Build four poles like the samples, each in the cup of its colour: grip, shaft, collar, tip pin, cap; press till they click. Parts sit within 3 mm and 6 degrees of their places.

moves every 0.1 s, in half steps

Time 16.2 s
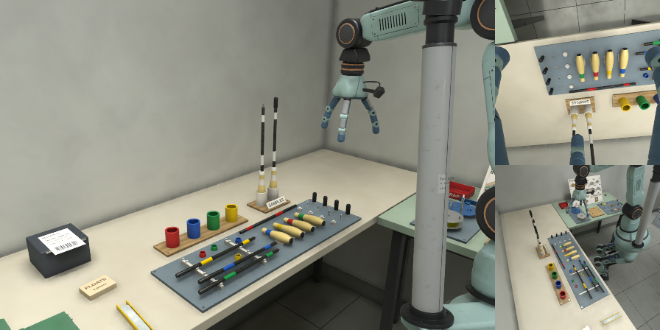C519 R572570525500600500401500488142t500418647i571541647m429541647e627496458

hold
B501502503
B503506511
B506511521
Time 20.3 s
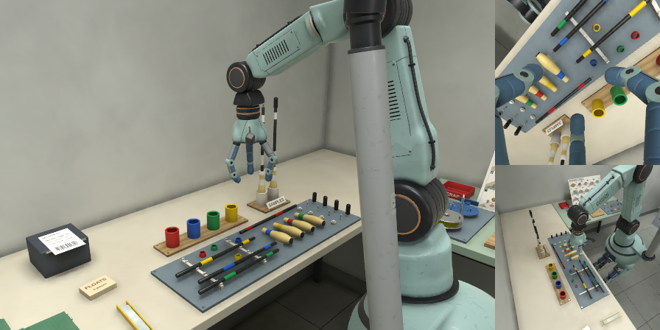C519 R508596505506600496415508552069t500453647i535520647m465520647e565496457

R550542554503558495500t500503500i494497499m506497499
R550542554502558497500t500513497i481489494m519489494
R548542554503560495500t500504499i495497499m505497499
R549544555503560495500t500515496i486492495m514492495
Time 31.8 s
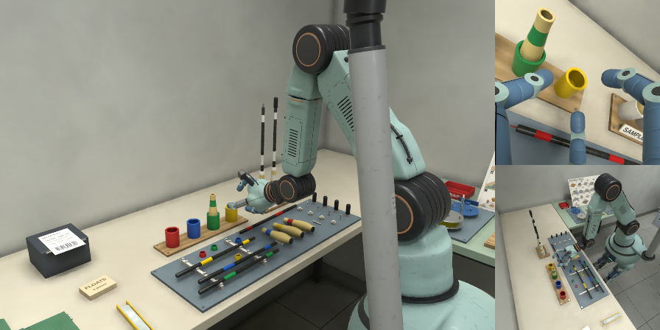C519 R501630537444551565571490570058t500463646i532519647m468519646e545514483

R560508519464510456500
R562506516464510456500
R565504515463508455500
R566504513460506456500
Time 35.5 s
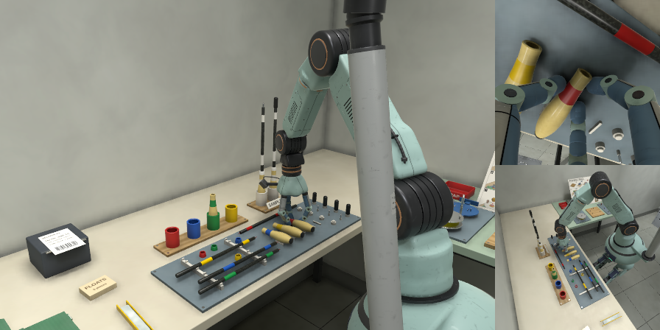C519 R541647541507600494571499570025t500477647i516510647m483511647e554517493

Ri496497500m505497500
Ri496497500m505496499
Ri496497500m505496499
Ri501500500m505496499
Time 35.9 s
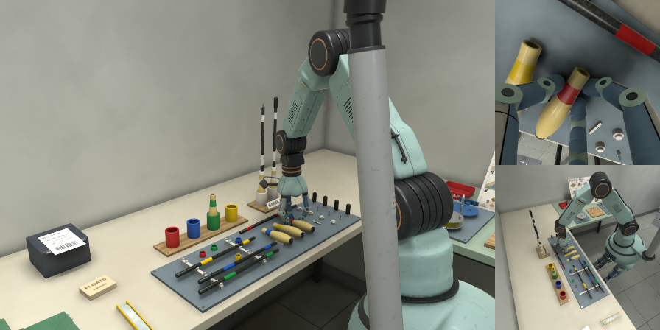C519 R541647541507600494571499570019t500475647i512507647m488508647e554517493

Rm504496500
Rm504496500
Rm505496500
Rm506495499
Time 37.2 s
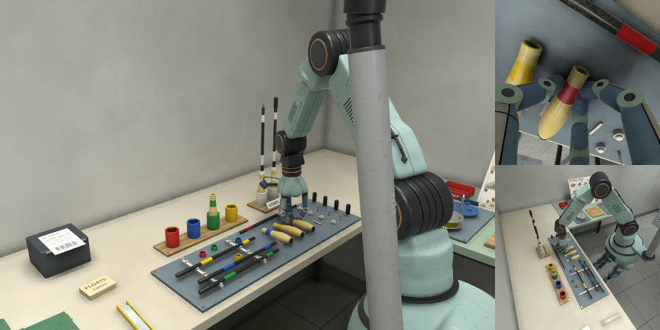C519 R541647541507600493571500570011t500476647i508505644m496506646e554517494

R500488500t500513494i491493494m511489491
R501468498t500514494i490493493m512488490
R492458494505496503500
R474456492512492508500
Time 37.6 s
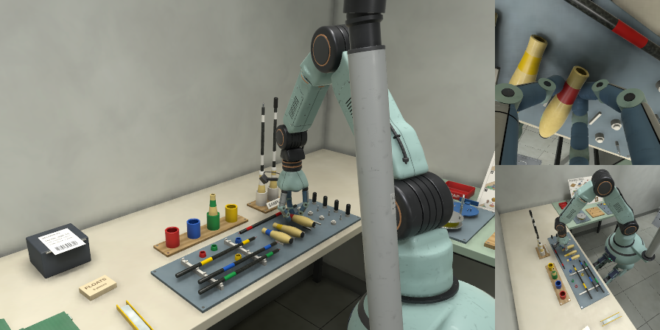C519 R540642541506600495571499571010t500476646i508505644m496506645e556514490

R448454484521488512500
R425452475532484517500
R410454468541484525500
R400458466542488534500
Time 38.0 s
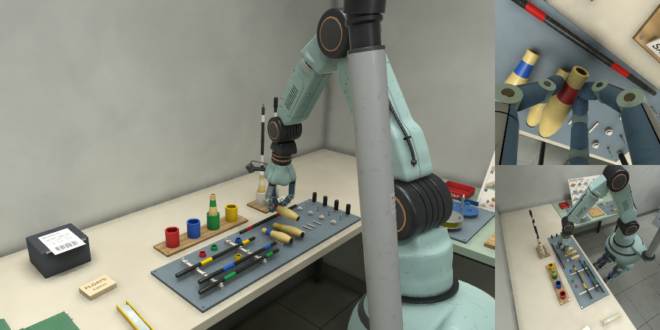C519 R525632537493598518563491577010t500476646i508505644m496506645e557505475

R393462461542492541500t500514494i491493494m511487491
R390466459539492546500
R391466457536492551500
R392466456532494553500
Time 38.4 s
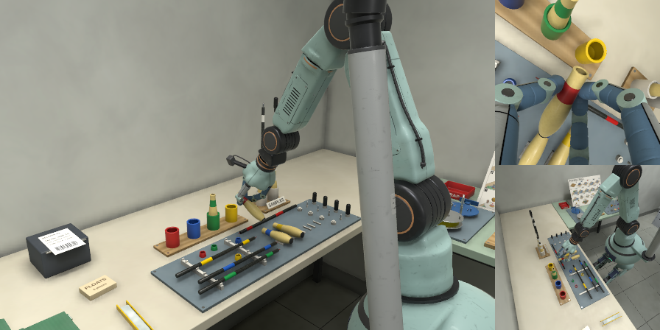C519 R501623530461581544562488577010t500476646i508505644m496505645e558501466

R392466453528490555500
R392466453525486559500
R396468453523484559500
R399470453523484559500
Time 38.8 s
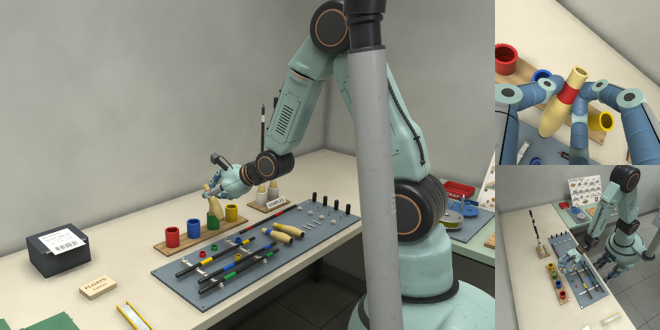C519 R477615520430549552559497581010t500476646i508505644m496505645e549505468

R406474453523484559500
R416484457522484553500t500515494m510487492
R433498467518486541500
R453512477513490531500
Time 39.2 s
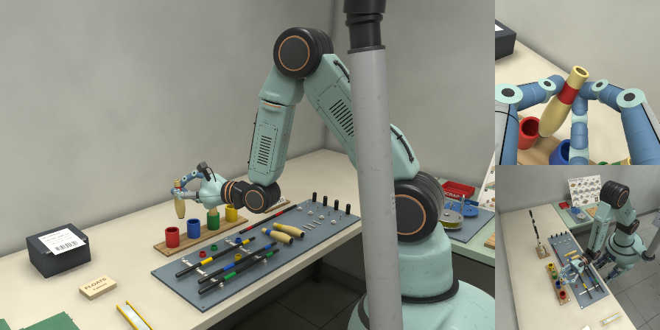C519 R459610512414515549550504586010t500476646i508505644m496505646e532518474

R473524486508494520500
R489532495i492493495m510486491
R498526499
hold
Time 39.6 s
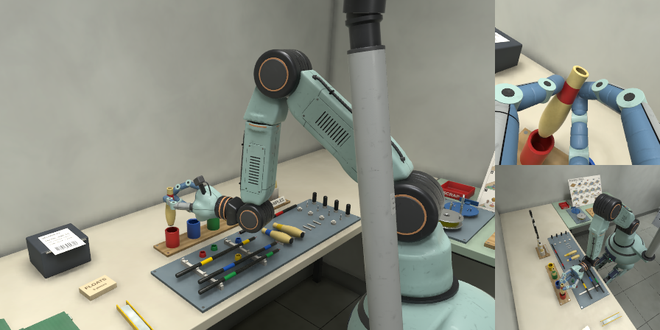C519 R454615509411502546546506588010t500476647i508505644m496505646e523527477

hold
hold
R501504503
R499516504499500494500
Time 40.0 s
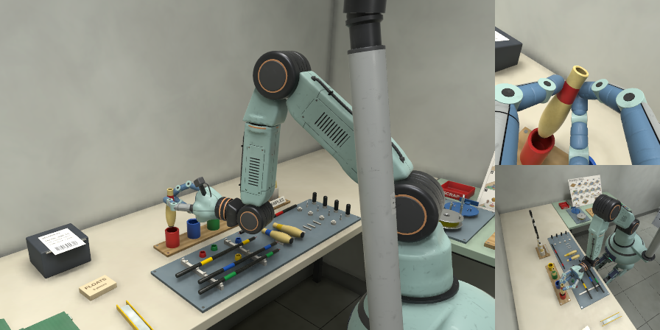C519 R454615510411502546546506588010t500476647i508505644m496505646e523528477

R499530504498500492500
R501540503
R500544500
R500544500
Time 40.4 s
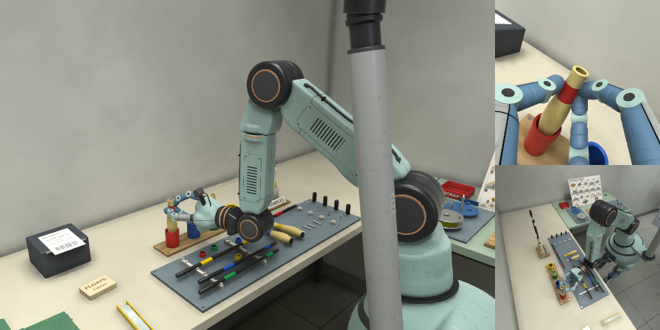C519 R454624510411505546546505588010t500476647i508505644m496505646e520533480

R500542500
R500532500
R500518500t500516493i493493495m509486491
R500508500
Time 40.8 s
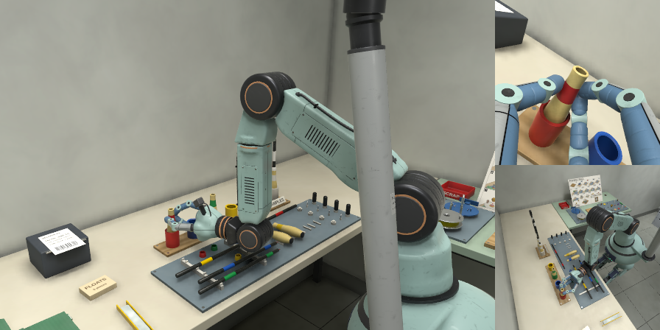C519 R454630510411505546546505588010t500476647i508505644m496505646e516540482

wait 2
Rt500512495i495495497m507489494
R503500499t500504498i498498499m502496498
Rt500499500i501501500m499501500
R505498496t500497500i503502500m497502500
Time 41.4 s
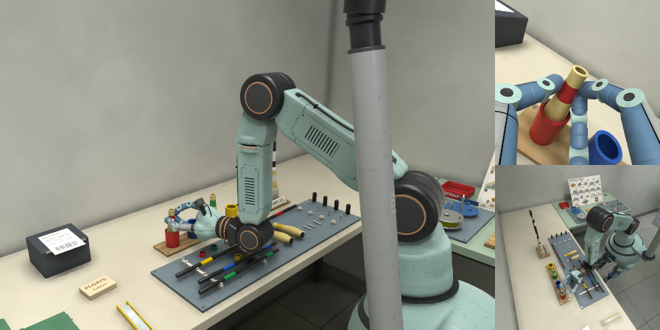C519 R455630510412505546546505588012t500474647i509505645m495506646e516540482

R517492490t500496500i504503500m496502500
R533486484498500499500t500484499i518510501m474513499
R547482488494502491500t500484500i520512502m473513500
R553484500489504480500t500491500i518510502m478510501
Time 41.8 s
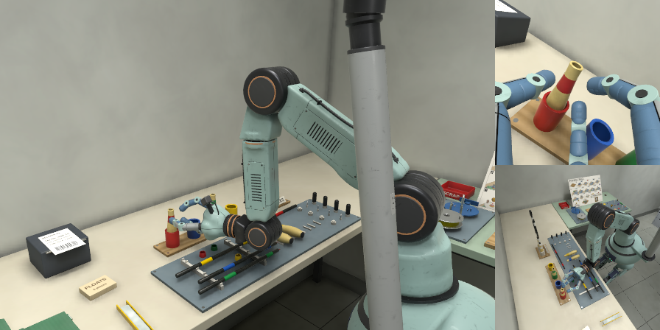C519 R461628507412509547547505588043t500461647i521512645m478514646e519535481

R561492517483508469500t500501500
R567500529478512458500
R573504535475514451500t500503500i502501500m499500500
R578508539473516448500
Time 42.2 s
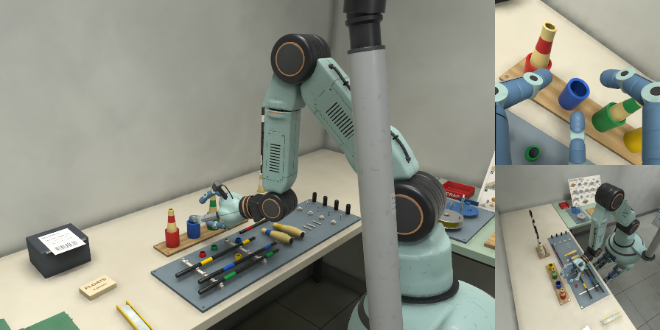C519 R476628513423540549555504583058t500462647i531518647m468518647e535517477

R579508540473516448500t500501500i501501500
R581508538473516448500
R582506539471514446500
R585506539468514447500
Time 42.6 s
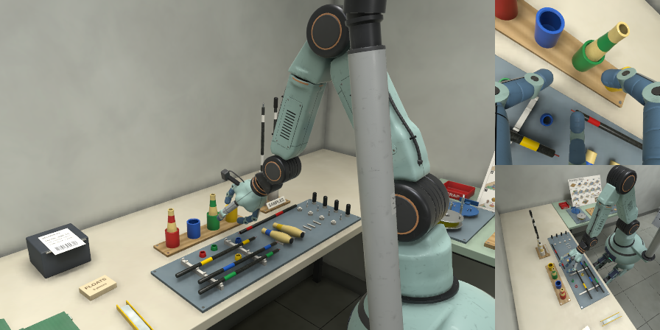C519 R495631521451575544565497576058t500463647i532519647m468518647e552504469

R588504538464512449500
R591504538461510451500
R597506542457508453500
R597508542453508456500
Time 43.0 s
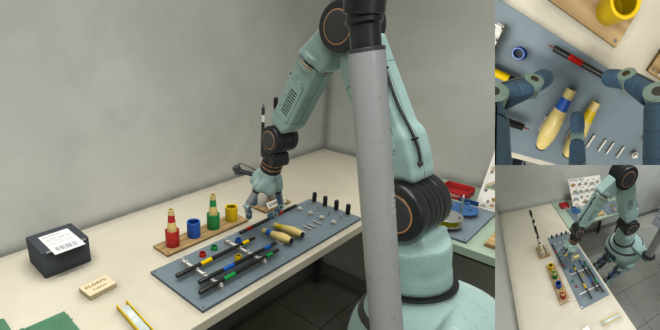C519 R516632527484596521569495573058t500463647i532519647m468518647e557503471

R583510535455506462500
R566516528464504471500
R541526518477502480500
R519530508488500489500
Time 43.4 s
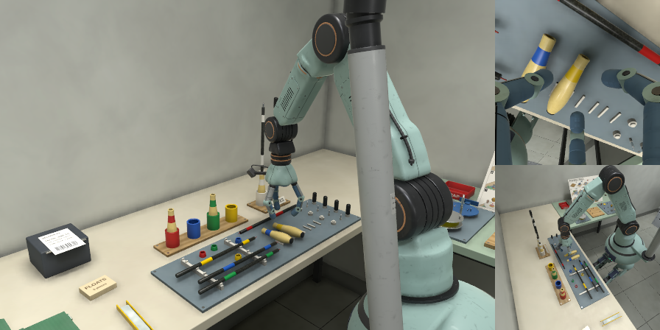C519 R531636532505600495570500571058t500463647i532519647m468518647e554510483

R506522502
R502508501
hold
hold
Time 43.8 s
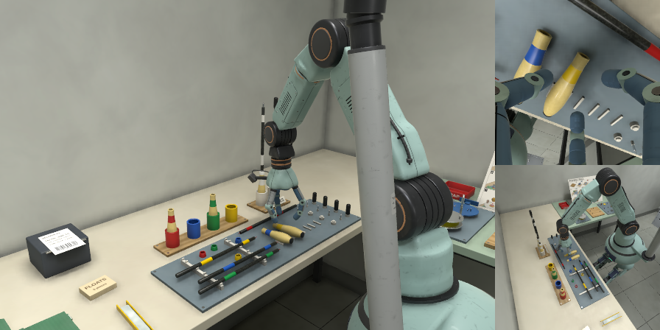C519 R532638532507599493570500571058t500463647i532519647m468518647e553511485

R500512500502502501500t500505500i496497500m505498500
R500526500
R500532500t500505500i496497500m505498500
R500530500t500505500i496498500m504497500
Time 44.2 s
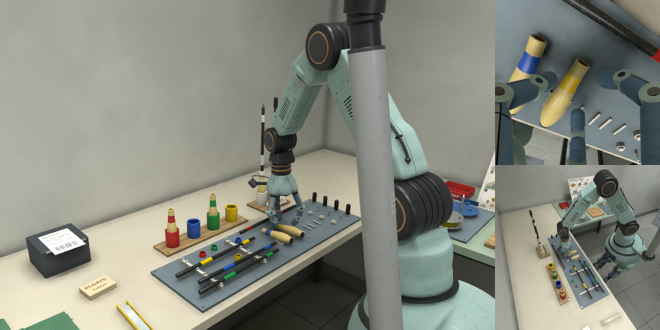C519 R532644532507600493571500571048t500468647i528516647m472516647e552513487

R500526500502500501500t500505500i496498500m504497500
R500520500t500508498i490495497m510494497
Rt500502500i498499500m502499500
Rt500508497i490495496m510495496
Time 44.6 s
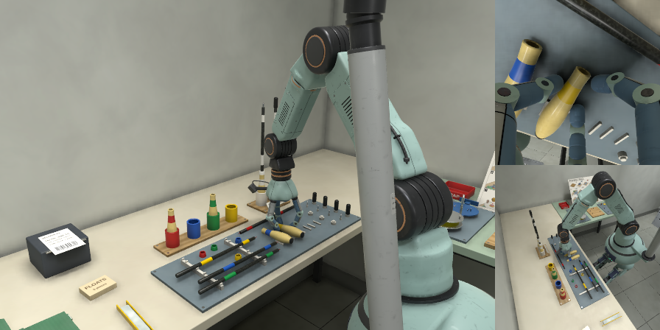C519 R532647533506600494571500571034t500474646i522513645m479512646e551515489

Rt500498501i503501501m497502501
hold
Rm494503502
Rt500503500i498499501m502499501
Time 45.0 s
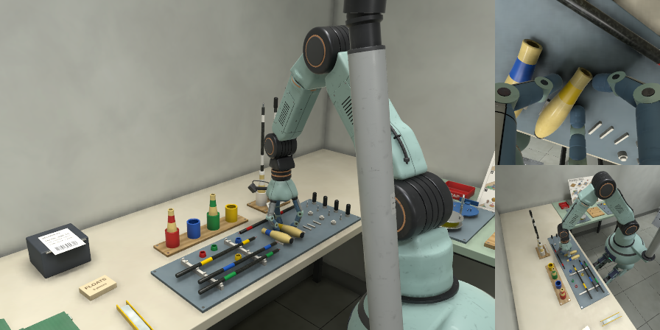C519 R532647533506600494571500571038t500473646i523513646m476514646e551515489

Rt500505500i497499501m503498501
hold
Rt500504500i496498500m504497500
Rt500504500i496498500m505497500
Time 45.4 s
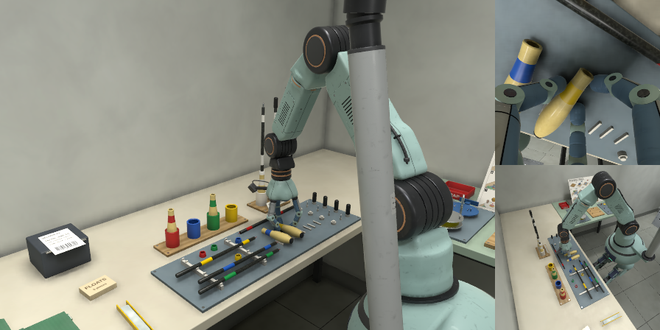C519 R532647533506600494571500571029t500478647i520512647m480512647e551515489

Rt500499500i496497500m505497500
R500502500t500499500i496497500m505497500
Ri496497500m506496499
Ri496497500m506496499
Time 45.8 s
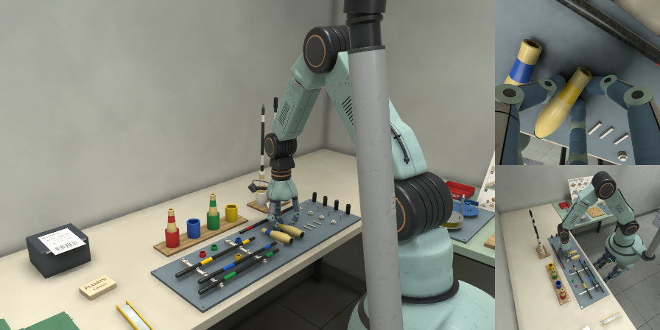C519 R532647533506600494571500571023t500477647i516509647m485510647e551515489

Ri496497500m506496499
Ri495497500m505496500
Ri495497500m505495500
Ri495497499m501498499
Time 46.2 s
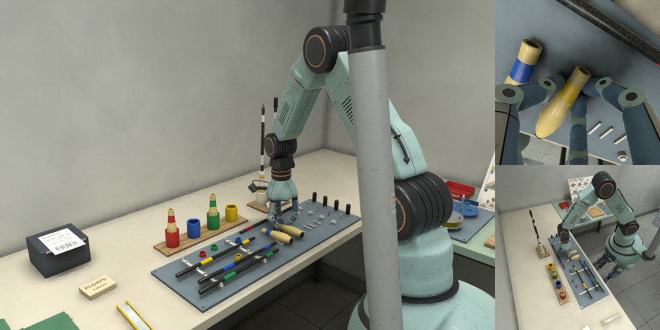C519 R532647533506600494571500571017t500476647i512507647m490507648e551515489

Rt500505498i497498498m504496497
Rt500509497i494496496m507494495
Rt500512495i492494494m510492493
Rt500511496i493494495
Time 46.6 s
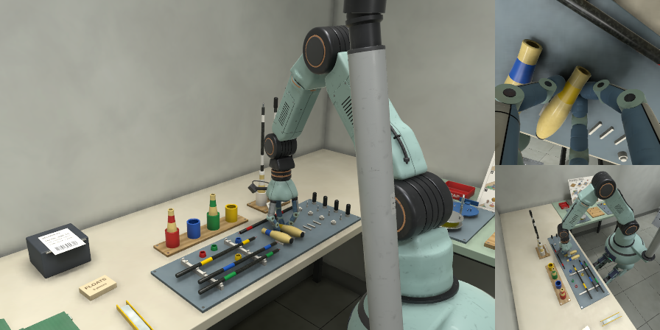C519 R532647533506600494571500571012t500477647i508507645m494507645e551515489

Ri495494497m507492495
Rt500510496i497494497m505492496
hold
hold
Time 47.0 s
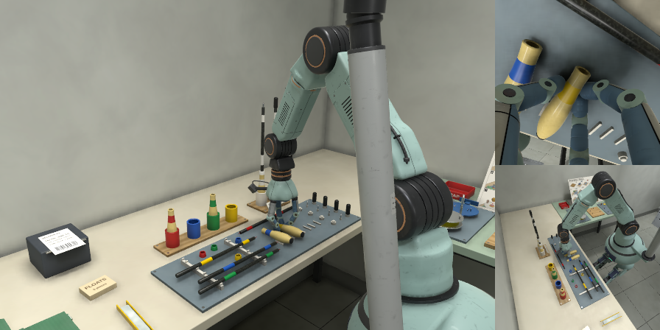C519 R532647533506600494571500571012t500477647i508506645m494507645e551515489

R501480498t500514494i493491495m508489494
R498460499503500499500t500515493i492490494m509488492
R491454503513502506500
R479458510526502515500t500515494m508488493
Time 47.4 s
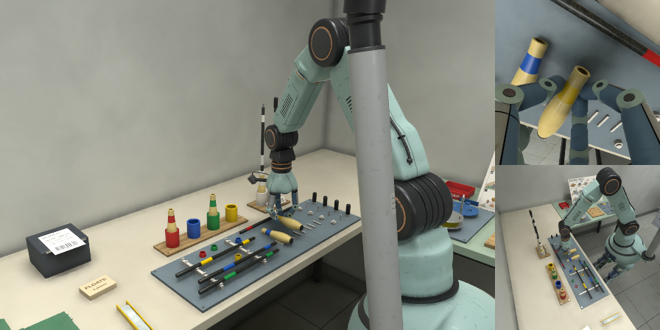C519 R530639533503600501572498570011t500477647i508506644m495506645e553511484

R465460515539502524500
R455458520549502531500
R448458523555502537500t500515493i494491495m507488493
R445456523556502543500
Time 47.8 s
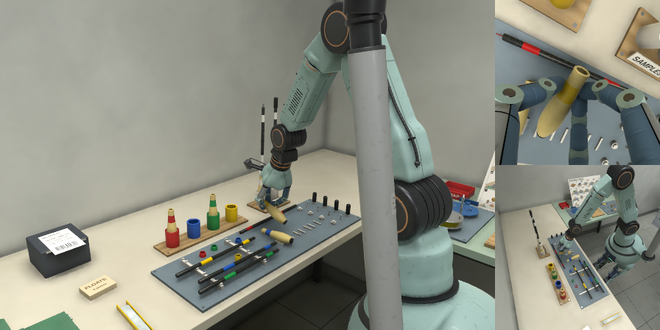C519 R520630539480591537574490566011t500476647i508505644m494506645e558503473

R448456520552502545500
R448456520549502545500t500516493m506488494
R447458517546500546500
R451460515544498545500i495491496m506487494
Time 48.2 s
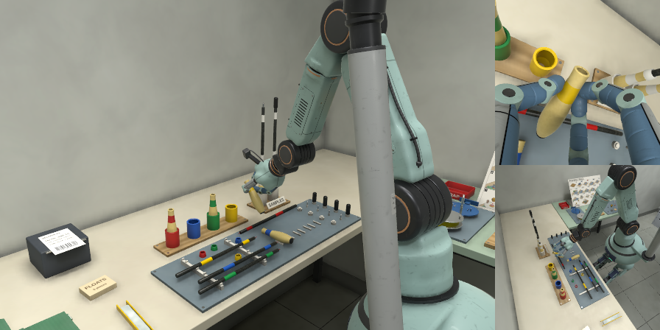C519 R508620544455561565578492562011t500476647i508505644m494505645e557503471

R452460513543496547500
R455464513541496547500
R460472512540496544500
R464482510536494539500i496491496m505487494
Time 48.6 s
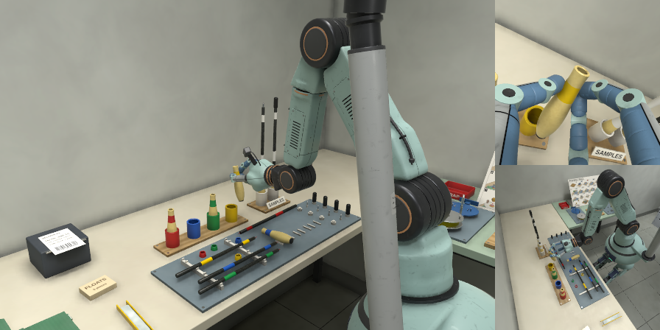C519 R498611547439521576578498563011t500476647i508505645m494505645e548511481

R473496508529494532500
R482510505520496524500
R492524502511498512500
R496532502t500517492i497490496m504487494
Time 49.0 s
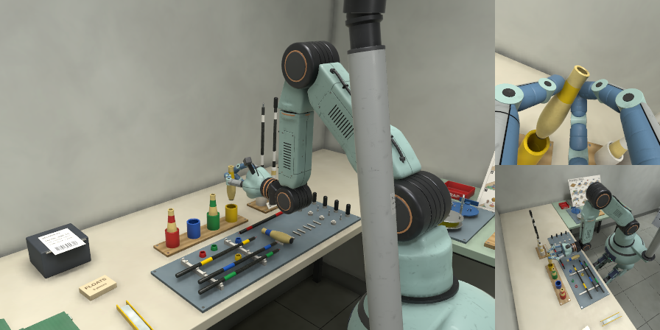C519 R494613548435503576576501565011t500476647i508505645m494505645e540524491

R499522502502500501500
R500508500
hold
hold
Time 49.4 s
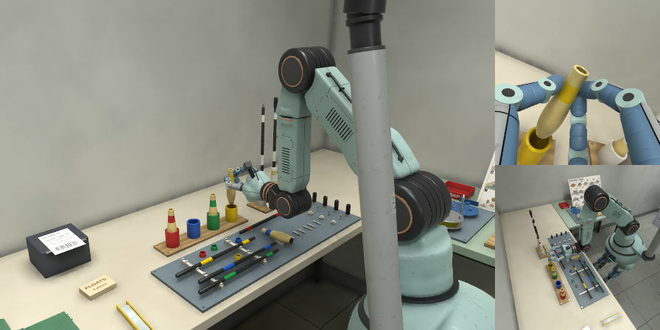C519 R494615548435502576576501565011t500476647i508504645m494505645e538527493

R501516503
R502532504
R501542503499500502500
R500544500
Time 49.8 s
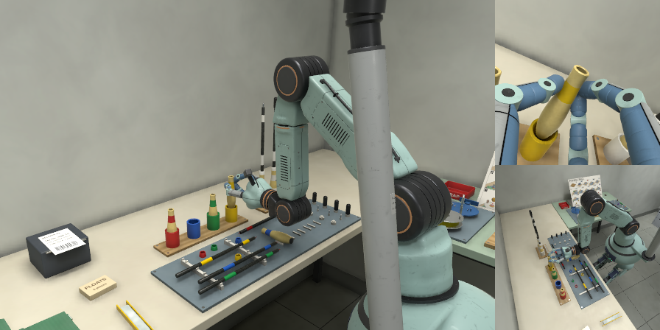C519 R495622548435502576576502565011t500476647i508504645m494505645e536532497

R500546500
R500542500
R500530500
R500518500
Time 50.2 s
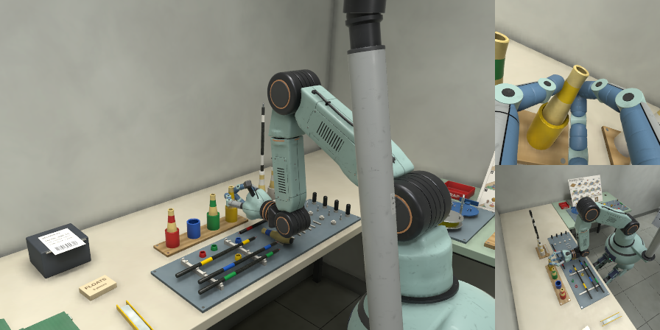C519 R495630549435502576576502565011t500476647i508504645m494505645e532541501

hold
R500502500
hold
hold
R501500498t500509497i499495499m503495498
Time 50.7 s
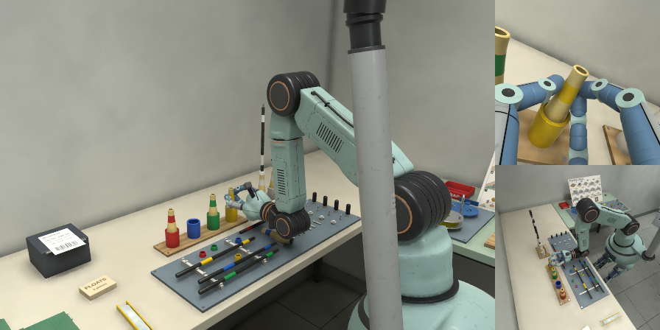C519 R495630549435502576576502565011t500476647i508504645m494505645e532542501

Rt500501500i499500500m501500500
R501500498t500498500i502501500m498501500
R503498495t500496500i504502500m496501500
R513492485t500490499i515508500m484508500
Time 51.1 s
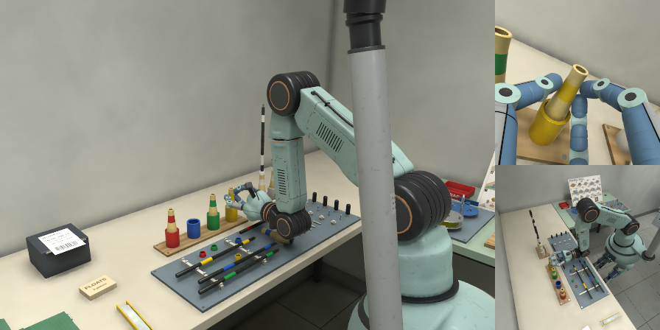C519 R495630548435502576576502565017t500472647i511506645m492507645e532542501

R522488474t500480499i524513501m471514500
R525486474496500495500t500487499i520511501m477512501
R522486479489500488500t500497500i512507501m486507501
R516492487482502480500t500505500
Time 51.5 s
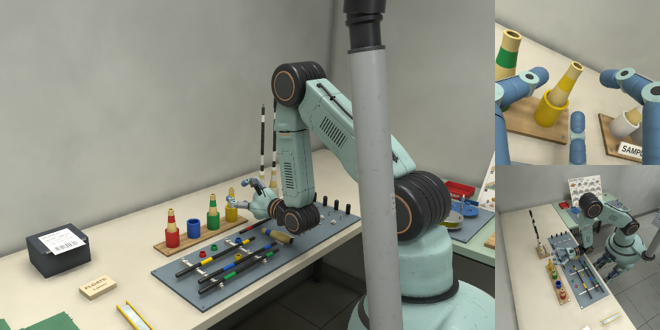C519 R500627543435508576576501565059t500458646i531517646m469518646e535536499

R513500492476502474500
R512506493471500468500
R514508493465500462500
R518506491464502461500
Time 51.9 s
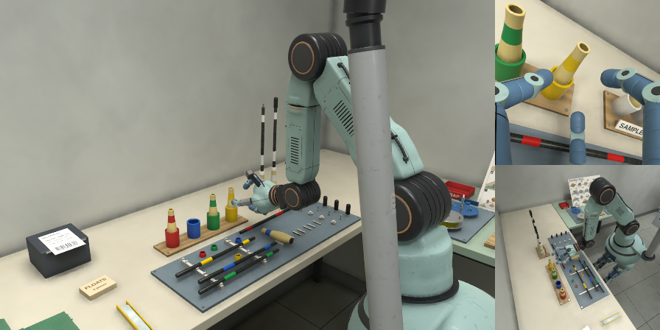C519 R503629541443542570577497564058t500463647i531518646m468519647e543519488

R521506487464502461500
R521506483463500462500
R525506481461498461500
R529506479459498460500
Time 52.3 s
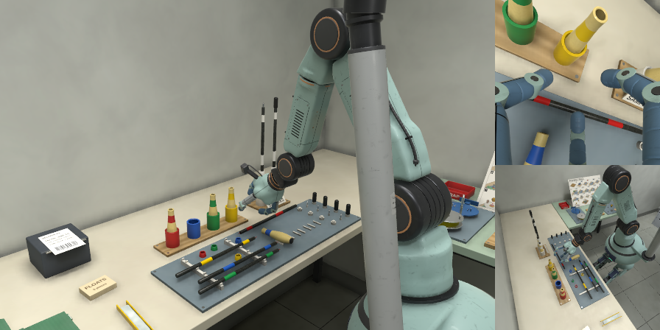C519 R509632536459574554575493566058t500463647i532518646m468519647e553506475

R527504478458498459500
R530504474456498458500
R532504474455498460500
R532504474452498460500
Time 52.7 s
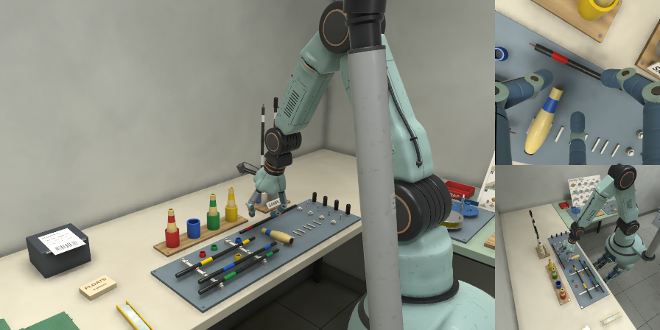C519 R516633530483595526572494569058t500463647i532518646m468519647e557503471

R531506473451498462500
R529510476457498468500
R524514480465498474500
R515524486476500481500
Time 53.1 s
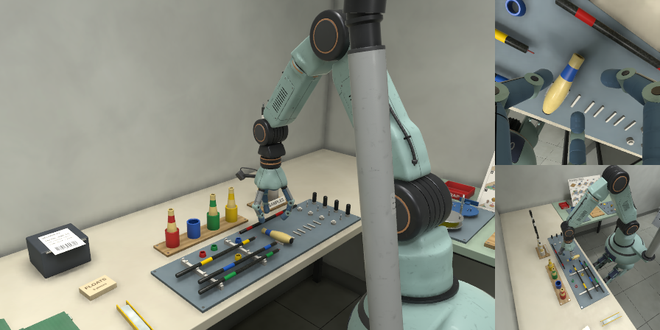C519 R523635524505600497570499571058t500463647i532518646m468519647e553507477

R507530493487500491500
R502522497
R501508498498500499500
hold
hold
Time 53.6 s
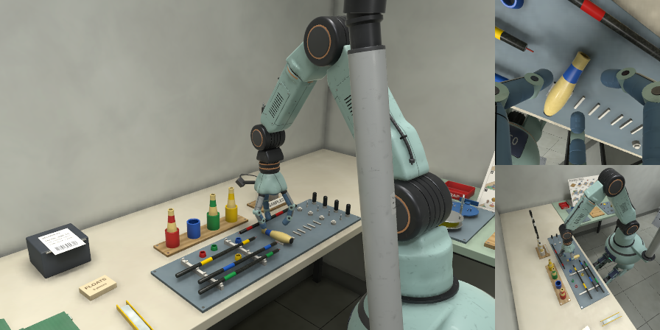C519 R523638523508599493570500571058t500463647i532518646m468519647e550510481

R499514502502500501500t500505500i496498500m504497500
R499526502
R499530502502502501500t500505500i496498500m504497500
R500530500t500505500i496498500m504498500
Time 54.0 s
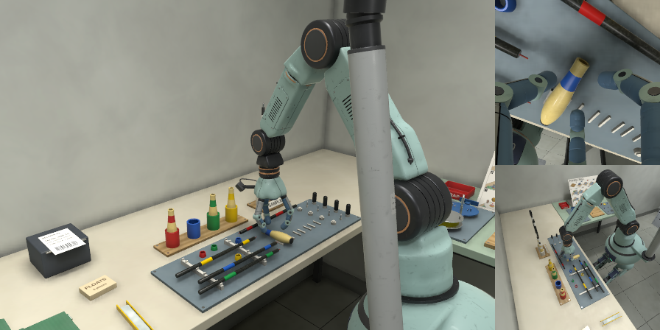C519 R523643524507600494570500571049t500467647i528516646m471516647e549512483

R501526498t500505500i496498500m504498500
R500520500t500504499i495497499m505497499
R500510500t500512496i485491494m516491494
Rt500504499i496498499m505497499
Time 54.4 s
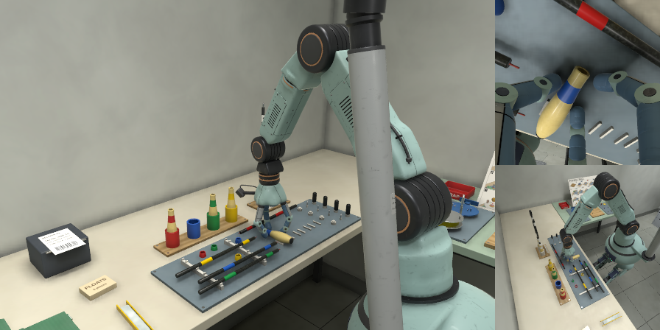C519 R523647524507600494571500571035t500474645i522513645m478513645e547514485

Rt500509497i490494496m511494496
Rt500494502i507504503m492504503
Rt500493502m491504503
Rt500492503i509505504m489505504
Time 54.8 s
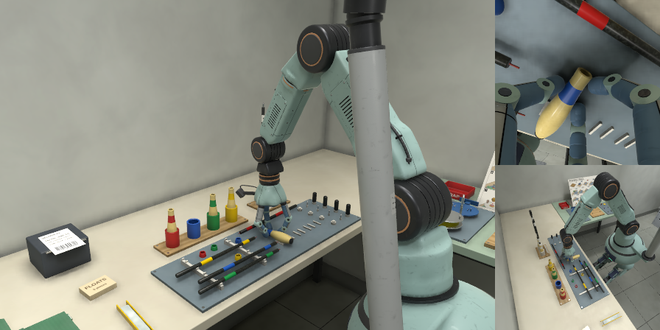C519 R523647524507600494571500571033t500474646i520512645m479513646e547514485

Rt500497501i504502501m495502501
Rt500505500i498499501m504498500
hold
Rt500506500i497498501
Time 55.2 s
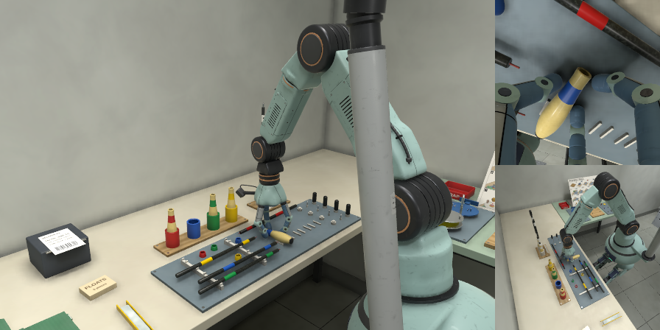C519 R523647524507600494571500571035t500474647i522513646m477513647e547514485

R500502500t500505500i496498500m505497500
Rt500505500i496497500m505497500
Rt500506500i496497500m505497500
Rt500500499i496497500m505497499
